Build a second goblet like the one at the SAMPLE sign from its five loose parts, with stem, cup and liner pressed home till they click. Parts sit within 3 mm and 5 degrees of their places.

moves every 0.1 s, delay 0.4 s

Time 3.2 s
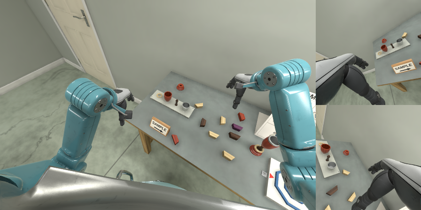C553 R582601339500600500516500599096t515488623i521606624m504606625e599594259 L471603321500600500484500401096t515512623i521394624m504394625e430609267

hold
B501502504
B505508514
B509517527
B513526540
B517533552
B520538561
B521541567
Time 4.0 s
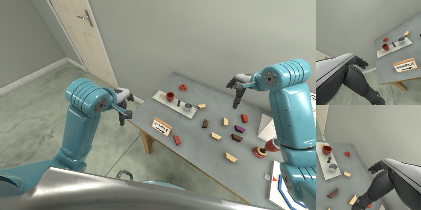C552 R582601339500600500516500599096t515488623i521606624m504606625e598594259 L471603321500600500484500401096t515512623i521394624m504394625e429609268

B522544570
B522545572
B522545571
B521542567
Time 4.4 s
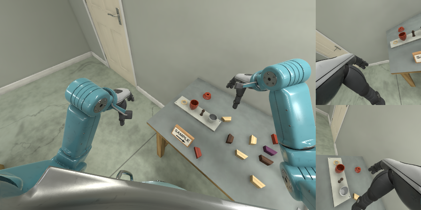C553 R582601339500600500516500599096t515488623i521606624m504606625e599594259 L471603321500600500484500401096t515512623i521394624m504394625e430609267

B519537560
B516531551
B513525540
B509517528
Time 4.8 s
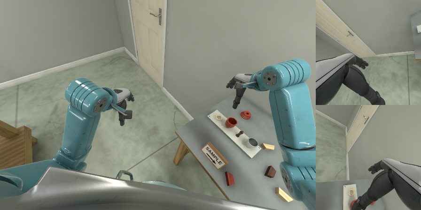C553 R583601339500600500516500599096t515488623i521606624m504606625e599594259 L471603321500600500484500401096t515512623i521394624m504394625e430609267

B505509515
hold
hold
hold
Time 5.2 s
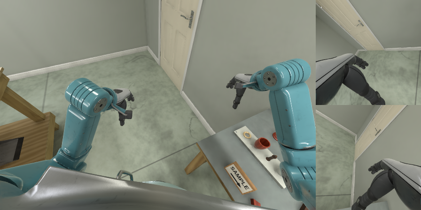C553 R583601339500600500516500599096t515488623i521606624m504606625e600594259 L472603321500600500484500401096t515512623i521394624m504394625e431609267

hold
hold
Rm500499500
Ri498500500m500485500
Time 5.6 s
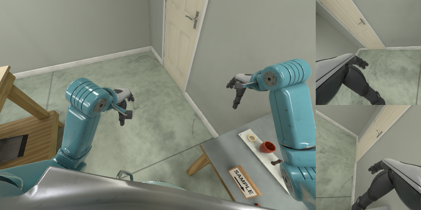C553 R582601339500600500516500599096t515488623i521606624m504606625e599594259 L471603321500600500484500401096t515512623i521394624m504394625e430609267

Ri496500500m500453485
Ri495500500m501445465
Rm502459453
Ri498500500m502483465
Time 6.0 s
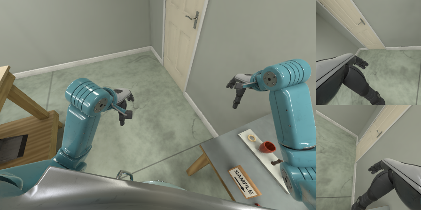C553 R582601339500600500516500599096t515488623i521606624m504602625e599594259 L471603321500600500484500401096t515512623i521394624m504394625e430609267

hold
Rm501499494
hold
R504504498500502500500t500505501i500495501m500500499
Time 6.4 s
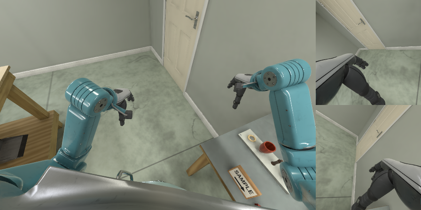C553 R582601339500600500516500599072t515488623i516604624m506545580e599594259 L471603321500600500484500401096t515512623i521394624m504394625e430609267

R510511495500506500500t500511501i500489501
R519520491500511500500t500512501i500488501
R527529488500515500500t500511499i500487495
R532535486500518500500t500510494i500487487
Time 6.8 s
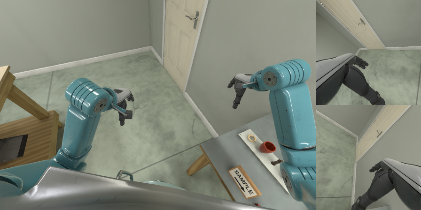C553 R583602339500600500517500599070t515489623i516604624m507544574e599594258 L471603321500600500484500401096t515512623i521394624m504394625e430609267

R533537485500520500500t500512486i500489485
R533537484500520500500t500510485i499497492
R534537484500519499500t500505494i500499500
R534538484500519499500t500507499i501492497m500500498
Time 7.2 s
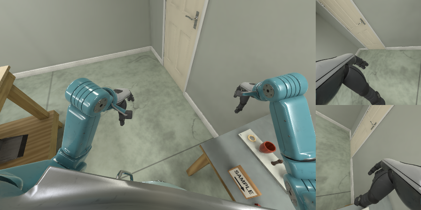C553 R593613334500600500537500593045t515505623i516584620m506544574e600598249 L471603321500600500484500401096t515512623i521394624m504394625e430609267

R533538484500520499500t500501499i500498499m500499500
R533537484500520500500t500504498i500497499m500500499
R533537484500520500500t500506497i500496500m500500497
R532537485500519499500t500506498m500500497
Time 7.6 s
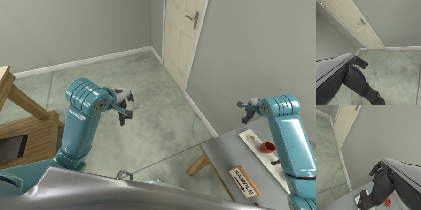C553 R608629327500600500562500579031t516515611i516578612m506544574e599602238 L471603321500600500484500401096t515512623i521394624m504394625e430609267

R531535485500518499500t500503499i500497499m500500497
R526530487500516499500t501495498i500504497m500500503
R519523490500512500500t500492500i499507499m500500504
R512513494500507500500
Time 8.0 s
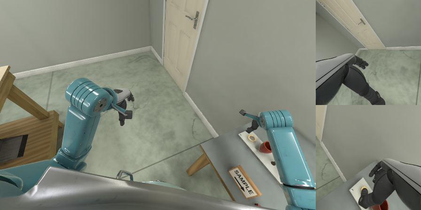C553 R624647320500600500584500554021t516522608i516572610m506544571e596605234 L471603321500600500484500401096t515512623i521394624m504394625e430609267

R505505498
hold
Ri500501500
hold
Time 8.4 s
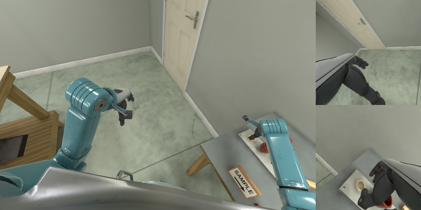C553 R631655316499600500591501541030t516516608i516578609m506543574e594606234 L471603321500600500484500401096t515512623i521394624m504394625e430609267

R501504501
R502512502
R502519502
R501523501
R501522500
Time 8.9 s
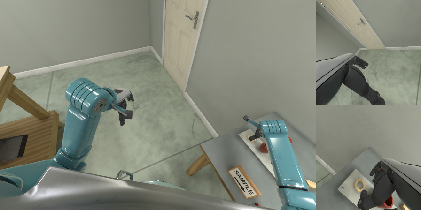C553 R631656316500600500591500541032t516514608i516579609m506544574e594606234 L471603321500600500484500401096t515512623i521394624m504394625e430609267

R501516500
R500509500
R500504500e502499499
hold
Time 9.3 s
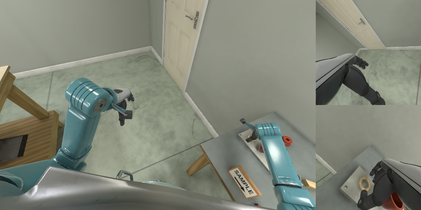C553 R632665317500600499591501541032t516514608i516579609m506544574e593606236 L471603321500600500484500401096t515512623i521394624m504394625e430609267

hold
Rt501503499i501497499
Rt501505498i501495499
hold
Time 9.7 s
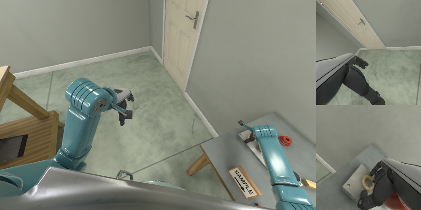C553 R632667317500600500591500541032t515514608i516579609m506544574e593606236 L471603321500600500484500401096t515512623i521394624m504394625e430609267

Rt500504499i500495500
Rt500504500i500495500
Rt500501500i500499500
Ri500499499m500500499
Rt500502499i500497499m500500497
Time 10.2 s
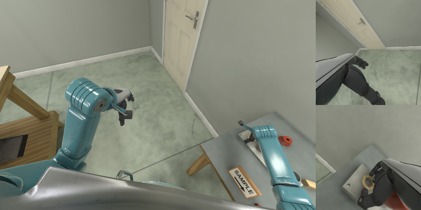C553 R632667317500600500591500541026t516519606i517575607m506544574e593606236 L471603321500600500484500401096t515512623i521394624m504394625e430609267

R500499500
R502490501t500503499m500500497
R507481503i500496499m500500497
R520479507t501503500m500500497
R534481509t500503500m500500497
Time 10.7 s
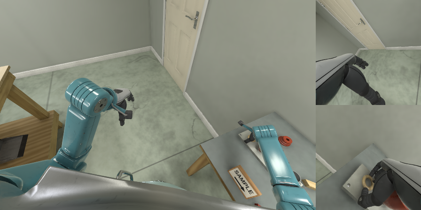C553 R632667317500600500591500541024t516520606i517573607m506544572e593606236 L471603321500600500484500401096t515512623i521394624m504394625e430609267

R546488505t500504499i501496499m500500497
R551495500
R552499495m500501497
R551501492
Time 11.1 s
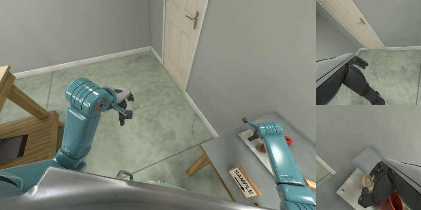C553 R638660319500600500591500541023t517520606i517572607m506544569e598603239 L471603321500600500484500401096t515512623i521394624m504394625e430609267

R549502491
R545502491
R535501492
R523501494
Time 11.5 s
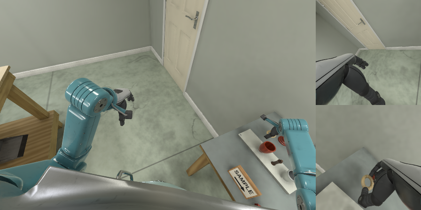C553 R659658318499600499591501541023t517521607i517572607m506544565e606596244 L471603321500600500484500401096t515512623i521394624m504394625e430609267

R512501496
hold
hold
hold
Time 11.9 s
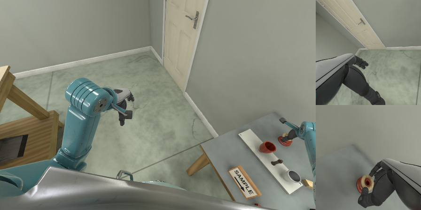C553 R676659315499600500591501541023t517521606i517572607m506545564e611589250 L471603321500600500484500401096t515512623i521394624m504394625e430609267

R501504501
R502508501
R501509500
R500508500
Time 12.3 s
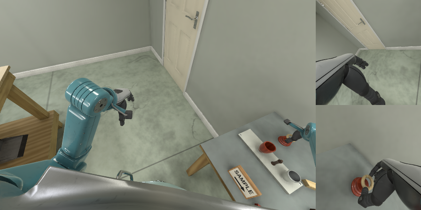C553 R678659314500600500591500541023t517521606i517572607m506545564e612588251 L471603321500600500484500401096t515512623i521394624m504394625e430609267

R500505500
hold
hold
hold
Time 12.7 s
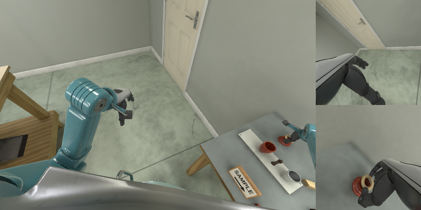C553 R679662314500600500591500541023t517521606i517572607m506545564e611586254 L471603321500600500484500401096t515512623i521394624m504394625e430609267

hold
R500500499
R501500499
R501500499
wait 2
R500501500t500502500i500498500
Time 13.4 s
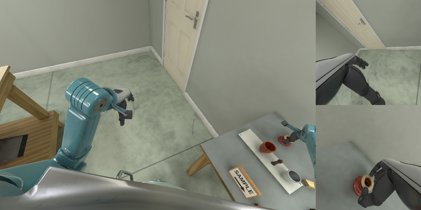C553 R679663314500600500591500541023t517521606i517572607m506545564e611586255 L471603321500600500484500401096t515512623i521394624m504394625e430609267

R500502500t500499500i500499500
Ri500501500
R500500500t500498500i500502500
R499491500t498498500i500503499
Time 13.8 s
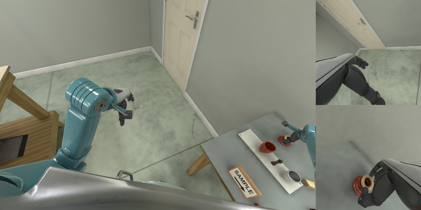C553 R679663314500600500591500541023t517521606i517572607m506545564e611586255 L471603321500600500484500401096t515512623i521394624m504394625e430609267

R498481498t499497500
R490476492t499494503i499506503m500499504
R482476485t500495503m500499507
R480480483t500497502m500499507e502512458
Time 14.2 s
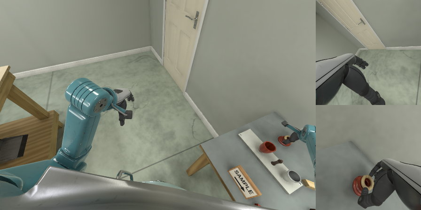C553 R679663314500600500591501541026t516519607i517574608m506545564e612587253 L471603321500600500484500401096t515512623i521394624m504394625e430609267

R483487485i499501501m500500505
R490494491m500500503
Rm500500502
hold
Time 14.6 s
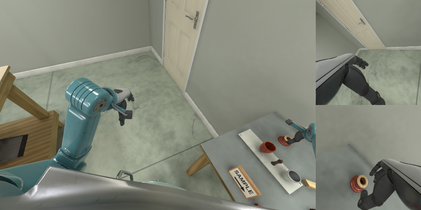C553 R674653310500600500591500541034t515513609i516580610m506543569e612593237 L471603321500600500484500401096t515512623i521394624m504394625e430609267

R500500500
hold
hold
Rt500499502i500502503m500500503
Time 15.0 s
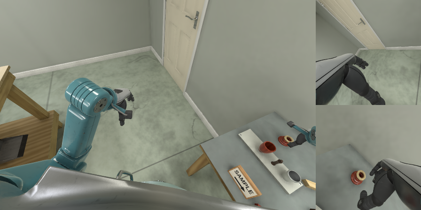C553 R670650307500600500591500541034t515513609i515581611m506543574e612594233 L471603321500600500484500401096t515512623i521394624m504394625e430609267

Rt501494509i502509510m499502517
Rt501485514i504518513m498521540
Rt500479511i505519509m499545546
Rt498482505i506511504m501554532
Rt500491500i505503501
Rt500496499i503503500m501523500
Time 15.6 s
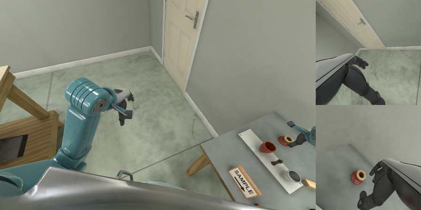C553 R670650306500600500591500541048t516506619i517592621m505546595e612594233 L471603321500600500484500401096t515512623i521394624m504394625e430609267

hold
hold
hold
hold
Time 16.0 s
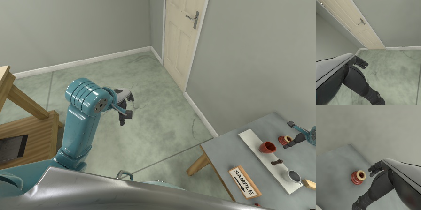C553 R670650307500600500591500541096t516489623i523603625m506598627e612594233 L471603321500600500484500401096t515512623i521394624m504394625e430609267

hold
hold
hold
hold
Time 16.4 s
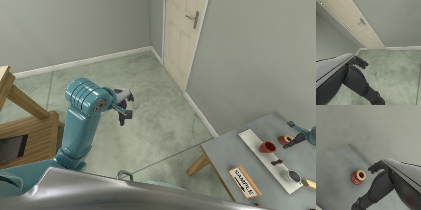C553 R670650307500600500591500541096t515488623i523606624m506606625e612594233 L471603321500600500484500401096t515512623i521394624m504394625e430609267

hold
R497498497t500504501i501496501m500498500
R493496495501500499500t500512501i501490501m500493500
R491495493t500517501i500486501m500487500
R490495492t500514500i500488500m500487500
R487495489t499513500i500489500m500488500
R484494487500500499500t499513500i500488500m500488500
R483494485t500513500i500488500m500488500
R482494485500500499500t500511500i500488500m500488500
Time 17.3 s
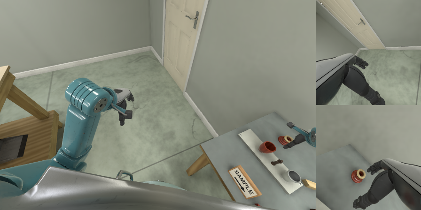C553 R667649304501600501591499541078t516502624i524593626m506596625e612595228 L471603321500600500484500401096t515512623i521394624m504394625e430609267

R482496485t500509500i500489500m500488500
R481498484500500500500t500502500i500495500m500490500
R481499484500500499500t500502500i500496500m500495500
R482500485t500498500i500499500m501500500
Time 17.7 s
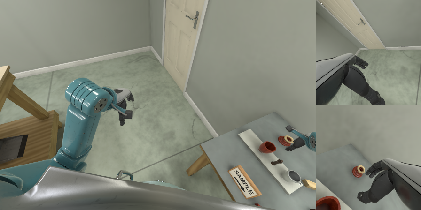C553 R660646298502600501591497541045t515519624i524577626m506579625e609597218 L471603321500600500484500401096t515512623i521394624m504394625e430609267

R483502486t501505499i500496499m500499499
R484504486500501500500t500501500i500499500m500499500
R487504489501500499500t500503500i500498500
R490504492t500508498i499496499m500496499e495499489
